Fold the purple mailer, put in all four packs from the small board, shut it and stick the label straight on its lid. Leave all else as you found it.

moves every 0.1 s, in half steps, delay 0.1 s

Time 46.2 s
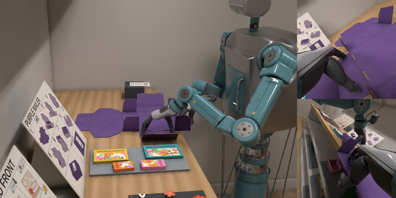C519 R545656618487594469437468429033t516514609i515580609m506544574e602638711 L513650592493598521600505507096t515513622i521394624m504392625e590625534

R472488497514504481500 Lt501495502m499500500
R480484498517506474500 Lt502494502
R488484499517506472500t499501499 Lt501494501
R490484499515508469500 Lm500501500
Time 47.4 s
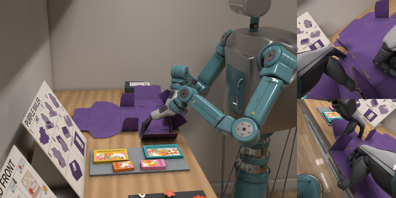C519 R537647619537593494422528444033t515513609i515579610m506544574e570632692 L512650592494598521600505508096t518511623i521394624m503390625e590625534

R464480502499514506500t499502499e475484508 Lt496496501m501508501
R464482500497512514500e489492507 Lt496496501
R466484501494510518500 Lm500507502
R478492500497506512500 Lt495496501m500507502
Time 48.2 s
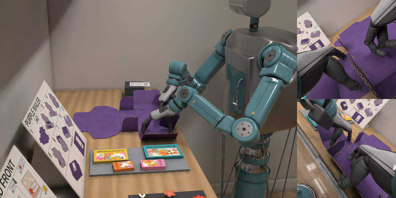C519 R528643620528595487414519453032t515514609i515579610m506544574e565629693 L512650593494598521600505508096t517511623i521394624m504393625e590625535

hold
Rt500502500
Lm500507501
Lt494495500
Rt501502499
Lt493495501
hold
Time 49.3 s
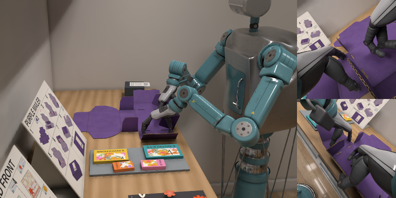C519 R528643620528595487414519453032t516514609i515580610m506544574e565629693 L512650593494598521600504509096t515510623i521394624m504394625e590625535

hold
hold
Lm500505501
hold
Lt495497500
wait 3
Rt500501500
hold
hold
Lt495497500
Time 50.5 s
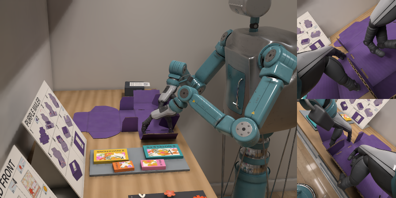C519 R528643620528595487414519453033t516514609i515580610m506544574e565629693 L512650593494598521600505508096t515510623i521394624m504394626e590625535

Rt500500499 Lm499505501
Rt500499502i500502503m500500502
Rt502494509i501509511m499501517
Rt500486514i502518514m498520539
Rt500480512i504520511m498545547 Lt496496500
Rt498483506i505516504m499555534
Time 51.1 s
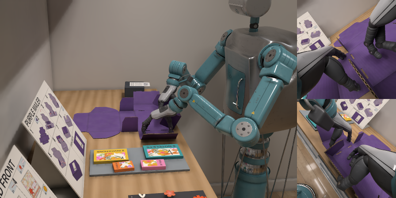C519 R528643620528595487414519453047t516505617i516590621m505545592e565629693 L512650593494598521600505508096t515510623i521394624m504394625e590625535

Rt498491501i504507500m500544514
Rt500498500m500525501 Lm500505500
Rt501500500m500511499
Rm500505499 Lt496496501
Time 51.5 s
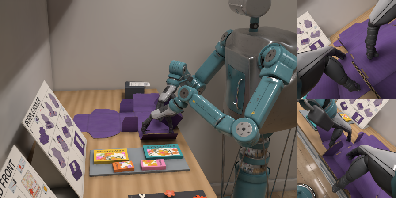C519 R528643620528595487414519453096t515487623i521606624m504601626e565629693 L513650593494598521600505508096t515510622i521394624m504394625e590625535

Rt500501500
Rt499502501 Lm499504501
Lm499504502
Rt499503501
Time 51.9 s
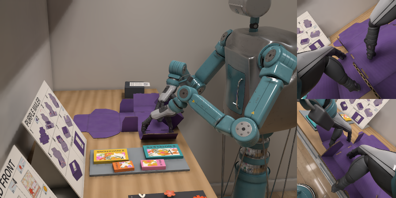C519 R528643620528595487413519454096t516486622i521606624m504606625e565629693 L512650593494598521600504508096t516510623i521394624m504394625e590625535

hold
Rt499504501
hold
hold
Rt499504501
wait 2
Rt499504501 Lm499503501
Rt498505501
hold
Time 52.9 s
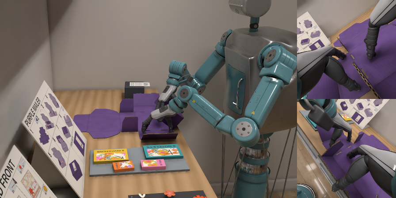C519 R528643620528595487413519454096t516487623i521606624m504606625e565629693 L512650593494598521600505508096t515510623i521394624m504394625e590625535

Rt499505501
Rt499506501
hold
hold
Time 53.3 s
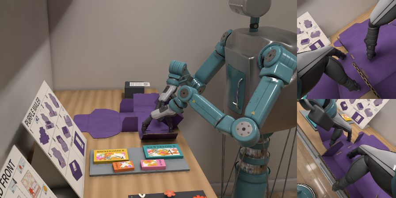C519 R528643620528595487413519454096t515489623i521606624m504606625e565629693 L513650593494598521600505508096t515509623i521394624m504394625e590625535

Rt498503500
hold
hold
Rt499503500
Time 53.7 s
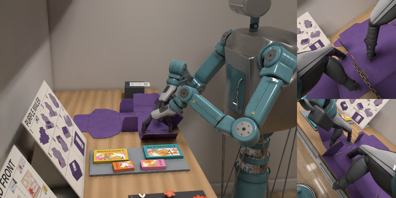C519 R528642620528595487414519454096t515491623i521606624m504606625e565629693 L513650593494598521600505508096t515509623i521394624m504394625e590625535

Rt499503501
hold
Lm499503500
hold
R492500495498498504500
R478494482497496512500 Lt497497500
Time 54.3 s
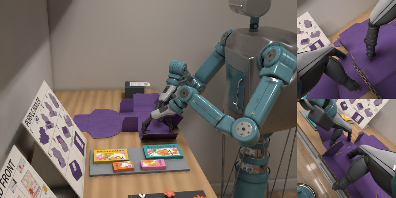C519 R528642620528595487414519454096t515490623i521606624m504606625e565629693 L513650593494598521600504508096t515509623i521394624m504394625e590625535

R466490476494496518500
R463488486493504513500t499505501 Lt497497500m500503501
R462490498491512507500
R460492502492514503500
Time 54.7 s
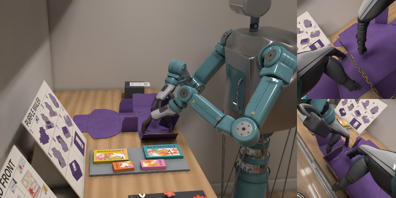C519 R523640617519597484413509452096t515488622i521606624m504606625e563628692 L513650593494598521600504508096t515509623i521394624m503393625e590625535

R466498501496512500500 Lm500504502
R478502500498508500500
Lm500504502
hold
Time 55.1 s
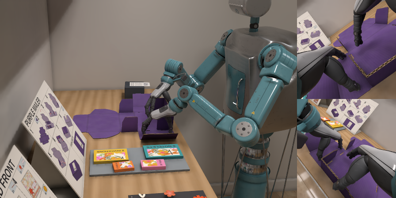C519 R517638617517596479409507459096t515490623i521606624m504606625e562627691 L513650593494598521600505508096t516509623i521394624m504394625e590625535

hold
hold
L502518498m501503501
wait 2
Lm500503500
Rt500502500
R498506498500500498500
R500514498505500490500
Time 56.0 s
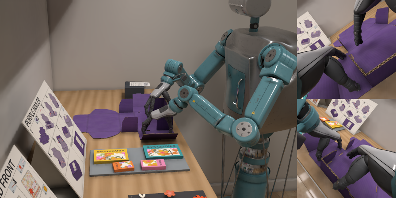C519 R517638617516596479409507460096t515491623i521606624m504606625e562627692 L512650593494598521600504508096t516509622i521394624m504394625e590625535

R504524498508502481500t500502501e482488494
R508528503512504477500e476482500
R509530507515506475500e480484498
R511528509515506475500t499504501e482484498
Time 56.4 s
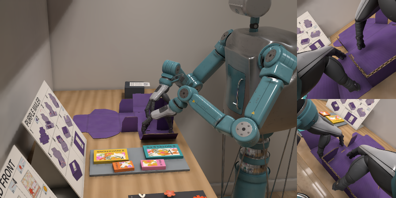C519 R518642617527595484410519462096t516489623i521606624m504606625e559625691 L512650593494598521600504508096t516509622i521394624m504394625e590625535

R511528509512504477500e482484502 L502514498m500503501
R505520507507504487500t498504500e487490505 L498498498500496498500
R504516504505502494500 L492482497500492498500
Rt497502500 L492480497500494500500t500501501m500503501
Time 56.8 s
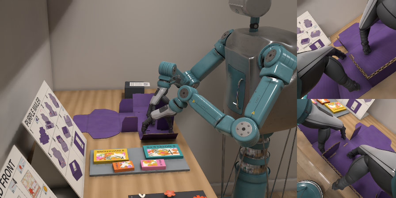C519 R521645619539592490412534467096t517490623i521606624m505607625e555622690 L513650592495598521599504509096t514508623i521394624m505394625e590625535

Lt502504501m500499500
Rm498499501 L498498500m500498499
Lt502503499m500497499
hold
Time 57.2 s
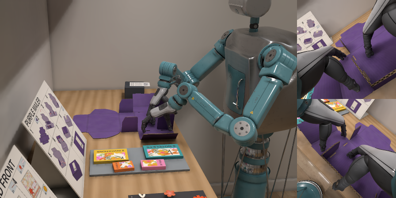C519 R521645618538592490411533468096t516490622i521606624m505607625e555622691 L512647592494598520599504512096t514511623i521394624m504395626e588625536

Rm497499501
Lt500501500
Rm497498501 L498502502
Rt497503500
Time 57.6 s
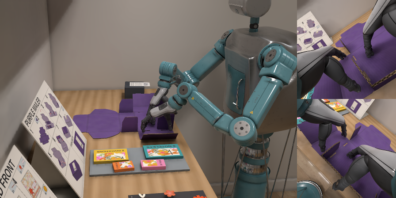C519 R521645618538592490412533467096t516490622i521606624m505607625e555622691 L512647592494598520599504512096t515512623i521394624m504394625e588625536

hold
L498502500
Rm497498502
hold
L496496498506496497500t500491501i500505501m500506500
Rm497498501 L493486491519492492500t500485501i500510501m500511500
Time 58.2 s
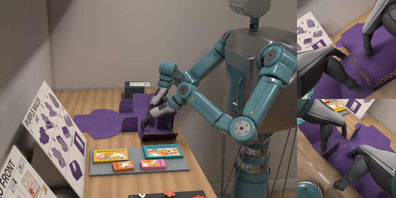C519 R521645618538592490411533467096t515492622i521606624m504607625e555622691 L511648592494598520599504512096t515512623i521394624m504394625e588625536

L491480485527488489500t500486501i500512501m500513500
Rt498501501 L492478483531486487500t500495500i500511500m500511500
L491478485532486485500t500497500i500505500m500505500
Rt499502501 L491480485532486485500t500497500i501500500m500501500
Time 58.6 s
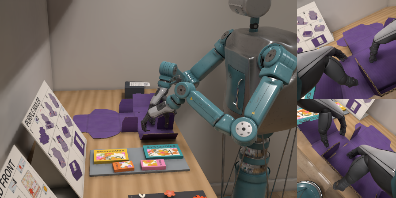C519 R521645618538592490411533467096t515491622i521606624m504607626e555622691 L510643590499593537598493520076t515498624i521407625m504407625e589625535

L485482486531486487500t500490500i500503500m500502500
L477488490531482491500t500499500i500502500
L468496495529478495500i500502500e499504508
Rm498498500 L464500498526478497500
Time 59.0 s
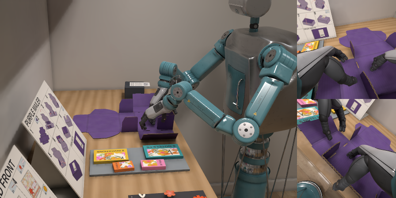C519 R521645618538592490411533467096t515490623i521606624m504607626e555622691 L507639588501581558594479527067t515492624i521410625m504410625e589625535

L458500498526476497500
L458502500528476497500
L458502502528476497500
Rm497497501 L460502502528474497500
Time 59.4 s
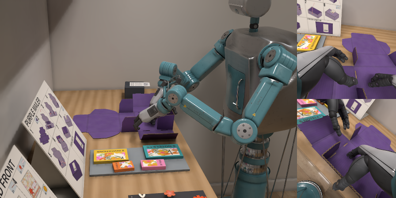C519 R521645618538592490412533467096t515490623i521606624m504607625e555622691 L499638588492568573587469538070t515496624i521410625m504410625e588626539

L460504500526474499500
Rt499503500 L460504500526474499500
L458502502528476497500
L460504502528476497500e490498515
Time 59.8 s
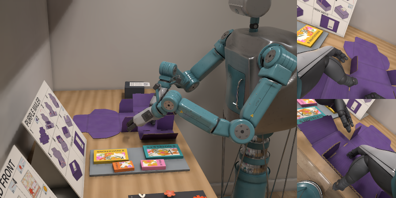C519 R521645618538592490412533467096t515490623i521606624m504607625e555622691 L490638589478551583579459546070t515496624i521410625m504410625e587628545

Rm497496502 L460502502526474497500e490494503
L460502502526474497500e490494503
L459502504526476499500e487494507
L459504504526476499500e487494509
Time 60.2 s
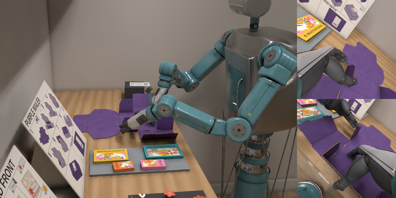C519 R521645618538592490412533467096t516492622i521606624m504607625e555622691 L481638589464534587569447549070t515496624i521410625m504410625e585627547

L468502503522480498500e489496509
L482502500512488497500e493498505
hold
hold
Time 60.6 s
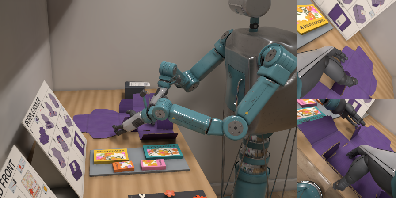C519 R521645618538592490411533467096t516491622i521606624m504606625e555622691 L474637590453521585561438549070t515496624i521410625m504410625e583626549

hold
hold
hold
Rm498497501
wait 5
L494506540e490494503
L492512574498500502500e481488508
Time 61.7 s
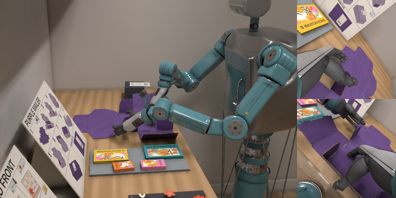C519 R521645618538592490411533467096t516491622i521606624m504606625e555622691 L474638590452522585561438550070t515496624i521410625m504410625e583626549

L494514574e483488510
L503514553500500500500e489494507
L511512529e502504500
L519506512500500500500e514510497
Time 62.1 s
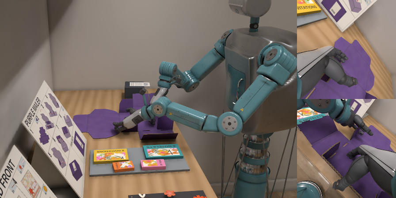C519 R521645618538592490411533467096t516491622i521606624m504606625e555622691 L473640604452522585561439550070t515496624i521410625m504410625e579624551

L520496504497502508500
L516486504492504515500
Rm497497500 L514486503490504517500
L516484506492504519500
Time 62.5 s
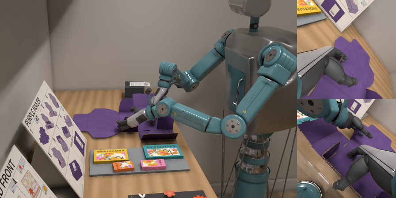C519 R520645618538592490411533467096t516491622i521606624m504606625e555622691 L477639606452521585566446551071t515496624i521410625m504409625e583627550

L523480506490508523500
Rm497498501 L534474505487510527500
L544476506485512529500m499503501
L548480507487514527500
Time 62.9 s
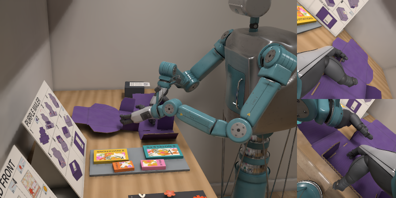C519 R521645618538592490412533467096t516491622i521606624m503604625e555622691 L483634606453520586578463551072t515496624i521410625m505407625e588629547

Rm499501501 L552486505489514525500m499505501
Rm499503501 L556490506492514523500m498507500
L558496506492516521500m498508500
Rm499504500 L560504504494518519500m498509500
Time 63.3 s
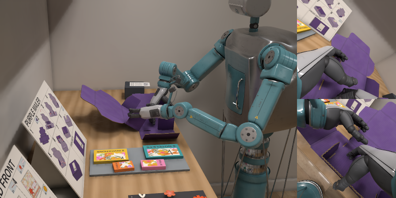C519 R521645619539592490412534467096t515491622i521606624m503603626e555622691 L494630608459519589588484544072t515496624i521410625m505406625e596631540

Rm500505500 L560514502496518518500m498509500
Rm500505500 L558520506497518514500t498508500
Rm499505500 L537518508497512508500t498512500m498507500
R500514502m500506500 Lt499504500
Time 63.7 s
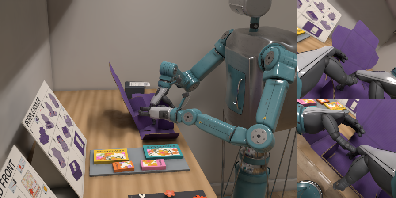C519 R521645619538592490411533468096t515492622i521606624m504604626e556622691 L506631608468518593594499533069t515495625i521410625m505411625e603630532

L502510500t500501500m497504500
Rm500507500 L500510500t500499500
Rm499508499 Lm497503499
Lm497502499
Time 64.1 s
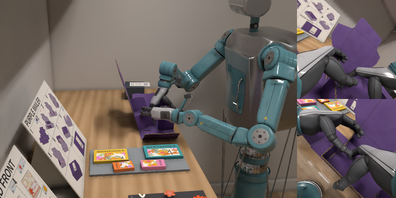C519 R521645619538592490411533468096t515492622i521606624m504604626e555622691 L507631608469517593595500532071t515497625i521410625m505413625e604629531

Rm499509499
Lm497501500
Rm500510499 Lm497501500
Lm497500501
hold
Rt500501500m500511498 L512518501497502506500m497500501
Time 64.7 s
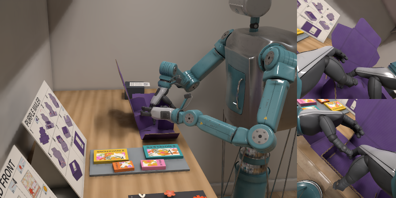C519 R521645619538592490411534468096t515492622i521606624m504604626e555622691 L507631608469517593595500532071t515497625i521410625m504411625e604629531

L528526503494504519500
Rm500512498 L524530502494504518500
L510530503497502508500
L499526508m498502499
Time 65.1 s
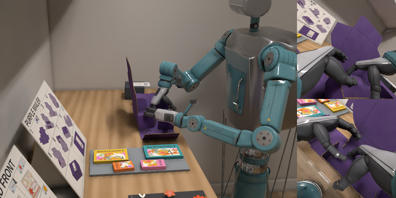C519 R521645619538592490411534468096t516492622i521606624m504605626e555622691 L511634609469517593595514529072t515497625i521410625m504410626e608631531

Rm500512498 L496522516
L496522520501500492500
Rt499501501m499513498 L498522520
L497520514
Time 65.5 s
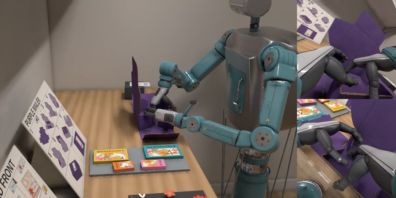C519 R521645619538592490411534468096t516492622i521606624m504605626e555622691 L511635612469517594595514529071t517497625i521410625m504410625e608632534

Rm499514497 L497518508503498494500t497499499
hold
Rm500514497 Lt496499500
Rt499502500 Lt496500500
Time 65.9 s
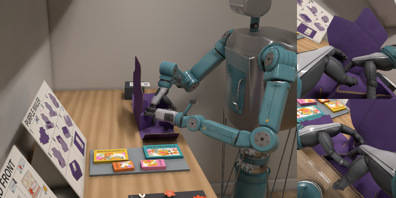C519 R521645619538592490411534468096t516491623i521606624m504605625e555622691 L511635614469517593595513529071t517496624i521410625m504410625e608633536

Rm500514497 Lm498502501
Lt496499500
Rm500515497 Lm498503501
hold
Lt496500500
hold
Rt500501500m500516496
R500514502
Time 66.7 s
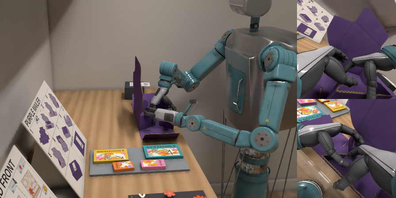C519 R521645619538592490411534468096t515492623i521606624m504605625e555622691 L511635614469517593595513529071t515497625i521410625m504410626e608633536

R507488511500494500500 Lm499503500
R518456522497488508500 Lt496499499
R513434526494484517500t500496501m500498501 L498518500m498503499
R502434522491482525500t500495500m500489503
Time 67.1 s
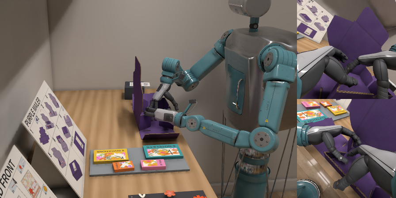C519 R523639622534594491412528463096t515493623i521606624m504620622e555621693 L511635614469518593595513529071t515496624i521410625m505411626e608633535

R489440525491480529500t500496500m500487503 Lt496499500
R484448535491480531500
R476460558489480529500 Lm498501500
R466476581485480527500
